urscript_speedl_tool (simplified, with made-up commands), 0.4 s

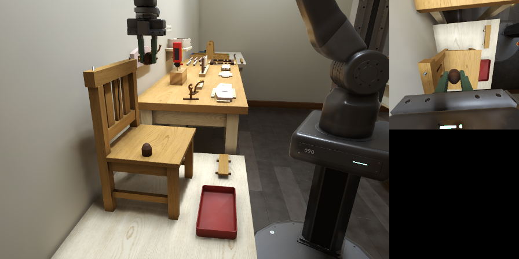R -149 104 882, -1 100 0, 99 1 -11, 27. Base. Camera 531, 0 37 93, 100 -1 0

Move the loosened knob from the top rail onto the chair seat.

speedl(in_tool([-0.012, 0.065, 0.210, 0.01, 0.01, 0.05]), a=5)
rq_move(212)
set_base([0.000, 0.000, 0.000])
